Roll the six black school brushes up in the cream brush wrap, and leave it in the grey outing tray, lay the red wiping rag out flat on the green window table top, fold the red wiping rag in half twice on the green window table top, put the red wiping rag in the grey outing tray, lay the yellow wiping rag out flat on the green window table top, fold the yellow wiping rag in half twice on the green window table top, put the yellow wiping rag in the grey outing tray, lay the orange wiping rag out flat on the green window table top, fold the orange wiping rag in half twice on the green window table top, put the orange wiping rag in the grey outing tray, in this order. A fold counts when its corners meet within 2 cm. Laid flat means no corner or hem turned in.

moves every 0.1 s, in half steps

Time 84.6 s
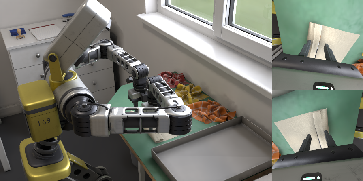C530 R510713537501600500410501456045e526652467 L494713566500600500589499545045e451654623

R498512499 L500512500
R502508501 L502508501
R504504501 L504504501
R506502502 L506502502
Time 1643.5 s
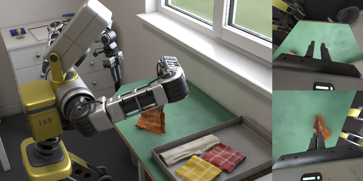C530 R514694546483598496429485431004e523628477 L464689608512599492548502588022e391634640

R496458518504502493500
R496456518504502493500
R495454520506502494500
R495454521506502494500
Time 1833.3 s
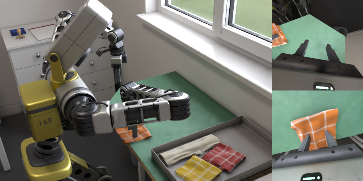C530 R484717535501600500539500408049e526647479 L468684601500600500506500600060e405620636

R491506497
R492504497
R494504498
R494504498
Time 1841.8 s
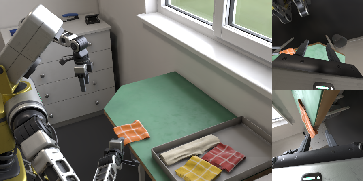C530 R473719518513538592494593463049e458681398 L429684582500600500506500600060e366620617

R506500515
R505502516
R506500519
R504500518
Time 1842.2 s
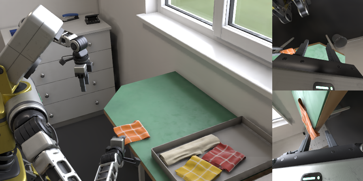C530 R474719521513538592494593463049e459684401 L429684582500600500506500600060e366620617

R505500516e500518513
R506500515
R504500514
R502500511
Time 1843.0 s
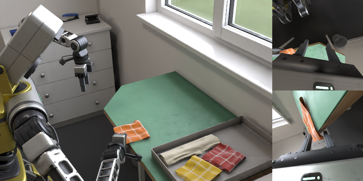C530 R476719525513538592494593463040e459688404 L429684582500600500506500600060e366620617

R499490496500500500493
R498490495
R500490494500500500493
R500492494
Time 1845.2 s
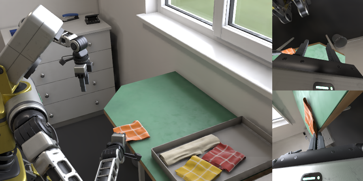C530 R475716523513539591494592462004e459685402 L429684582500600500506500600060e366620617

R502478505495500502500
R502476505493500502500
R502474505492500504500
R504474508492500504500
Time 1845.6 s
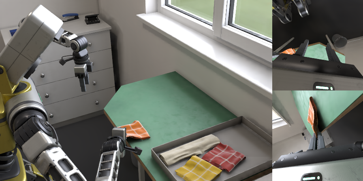C530 R476711524513543589492590457004e462683403 L429684582500600500506500600060e366620617

R504474508492500504500e521484512
R504472508490500503500
R504472506490500505500
R506470508487500506500
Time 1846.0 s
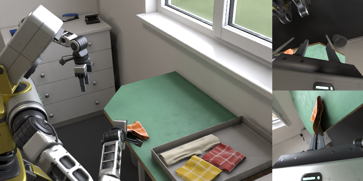C530 R477705526511550586489587451004e467680406 L429684582500600500506500600060e366620617

R507468511485500506500
R507466511485500506500
R509466511485500507500
R509466511485500507500
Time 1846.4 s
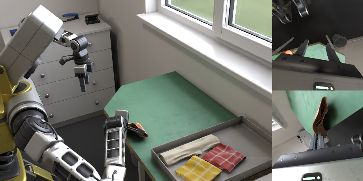C530 R478698528509559580485580442004e473677412 L429684582500600500506500600060e366620617

R509466511483500507500
R507466511483500507500
R507466511485500507500
R509468511485500507500
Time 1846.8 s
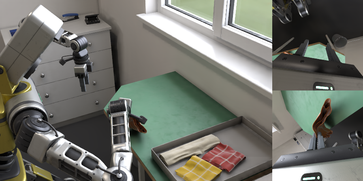C530 R480691530505568573481572433004e479673421 L429684582500600500506500600060e366620617

R509468511483500507500
R507468511483500507500e524468540
R508466509483500507500
R509466510485500507500
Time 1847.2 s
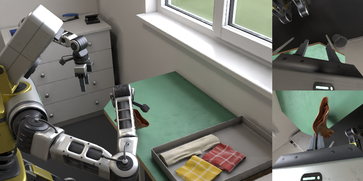C530 R482684532502577564478562425004e484667430 L429684582500600500506500600060e366620617

R509468511485500507500
R507468511483500507500
R506470508483500507500
R506472508485500506500
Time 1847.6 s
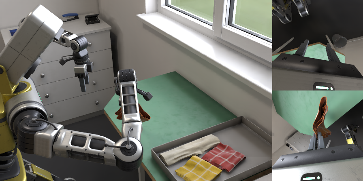C530 R483677534497584554475552418004e487661439 L429684582500600500506500600060e366620617

R506476508487500506500
R506478506487500506500
R506478506488500504500
R504480506488500504500
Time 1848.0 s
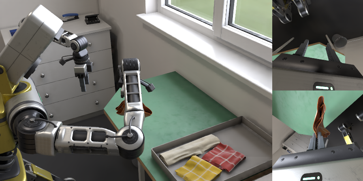C530 R484672536494589546473543414004e488656446 L429684582500600500506500600060e366620617

R504480506488500504500
R504482506488500504500
R502484505490500505500
R502484505490500505500
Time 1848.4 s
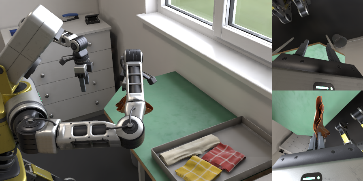C530 R485668537490592538472534410004e488651452 L429684582500600500506500600060e366620617

R501486503490500503500
R501492503
hold
R500500500
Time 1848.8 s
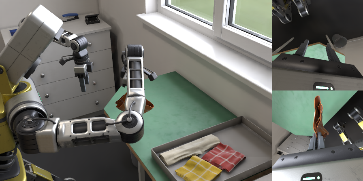C530 R485666538489593534472530409004e488649455 L429684582500600500506500600060e366620617

hold
hold
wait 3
R500500500499500502500 B505500500
B517500500
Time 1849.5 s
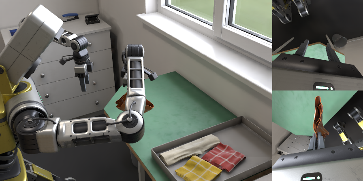C530 R486666538489593534471530409004e488649455 L430684582500600500506500600060e367620617

B532500500
B545500500
B554500500
B559500500
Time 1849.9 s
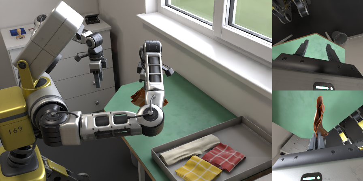C530 R504666547489593534471530409004e504649463 L447684591500600500506500600060e382620625

B557500500
B550500500
B539500500
B525500500
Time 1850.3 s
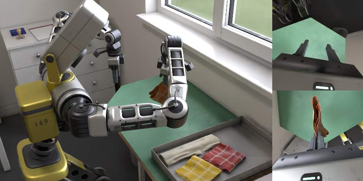C530 R522666556488593534471530409004e523649473 L466684600500600500506500600060e401620634

B510500500
hold
hold
hold
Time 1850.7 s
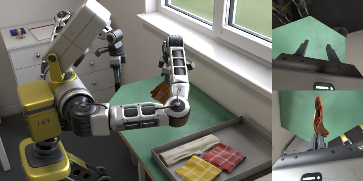C530 R523666556489593534472530409004e525649474 L466684601500600500506500600060e404620635

hold
hold
hold
hold
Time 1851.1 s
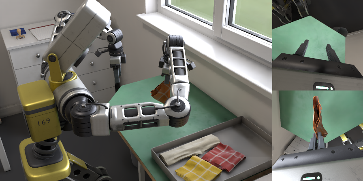C530 R523666556488593534471530409004e525649474 L466684601500600500506500600060e404620635

hold
hold
hold
hold
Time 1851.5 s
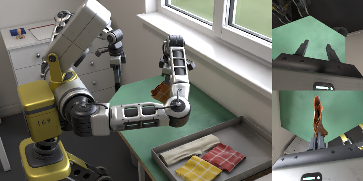C530 R523666556488593534471530409004e525649474 L466684601500600500506500600060e404620636

hold
hold
hold
hold
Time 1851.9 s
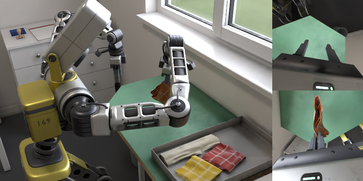C530 R523666556488593534471530409004e525649474 L466684601500600500506500600060e404620636

hold
hold
hold
hold
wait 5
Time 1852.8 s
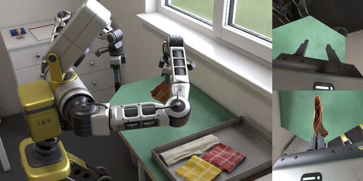C530 R523666556488593534471530409004e525649474 L466684601500600500506500600060e404620636

R499500497496490499500
R499500497494482500500
R499502497492478499500
R499502496491476497500e498482512
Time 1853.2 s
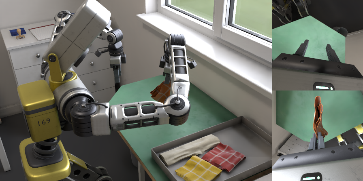C530 R523666556485594530481527405004e525648476 L466684601500600500506500600060e404620636

R500500494491476497500e497472508
R499500496492476497500
R499502496494474498500e497482508
R501502496494474498500e497478508
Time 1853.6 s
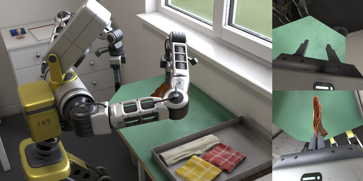C530 R523667555483596521500521402004e525644478 L466684601500600500506500600060e404620635

R502502494494474498500
R502502494494474498500e497480509
R501502496494472498500e495470509
R501500496495472496500
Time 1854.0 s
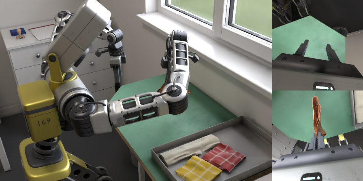C530 R523667554481597513519517403004e524639480 L466684601500600500506500600060e404620636

R501500496495472496500e494474506
R502502494496472499500
R504502495496472499500e495482509
R504504495496470499500e495482509
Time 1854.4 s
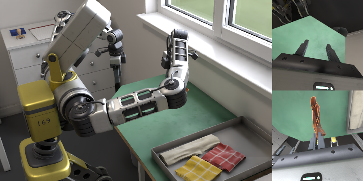C530 R523668553480598506539514409004e523635481 L466684601500600500506500600060e404620636

R503502497496468499500
R506502496498468499500e494486511
R508502496498468499500e492480510
R508500496498468499500e492478510
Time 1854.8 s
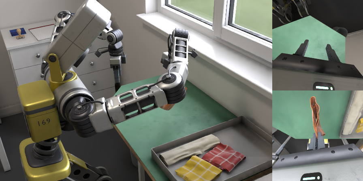C530 R525668552480598500560512421004e522631484 L466684601500600500506500600060e404620636

R508502496496466499500e492480512
R510504497496466499500
R510504497496466499500e492490516
R511502498498466499500e491484514
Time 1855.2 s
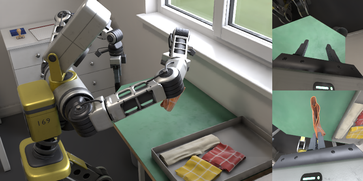C530 R526669551482598492578510438004e520628487 L466684601500600500506500600060e404620636

R511502498498466499500e491486514
R511502498498464499500e491488514
R513504498497464497500e491488514
R513502498497464497500e493490514
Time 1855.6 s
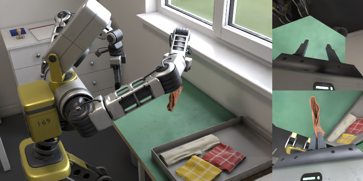C530 R529669551485598486591508460004e518625490 L466684601500600500506500600060e404620636

R513504498496464499500e491490514
R515504499498464499500e490486511
R515502499498464499500
R515502499496464499500
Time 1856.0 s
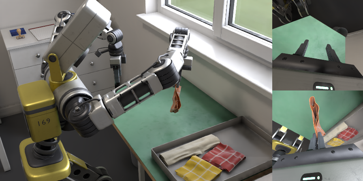C530 R532670551490598481599507485004e516623492 L466684601500600500506500600060e404620636

R516504497497464497500
R515504499497464497500
R515502499499466497500
R515504499497466497500
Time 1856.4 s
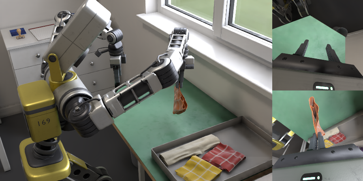C530 R535670550498597477599505511004e516623494 L466684601500600500506500600060e404620636

R516504497497466497500
R515504499497466497500
R517504499499466497500
R519504500499466497500
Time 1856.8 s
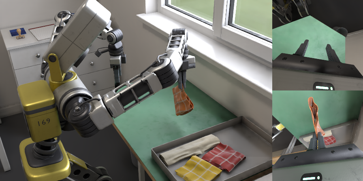C530 R539671550506597476593503535004e516624494 L466684601500600500506500600060e404620636

R522502499498466495500
R522502499498464495500
R523504500498464495500
R525504500498464493500
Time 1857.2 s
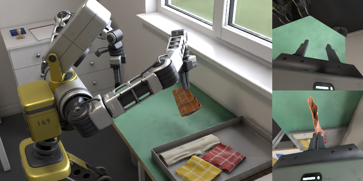C530 R544672550515596477581501558004e516624493 L466684601500600500506500600060e404620636

R527504503500464494500
R527504503500464494500
R529504501500464494500
R531504502498464493500
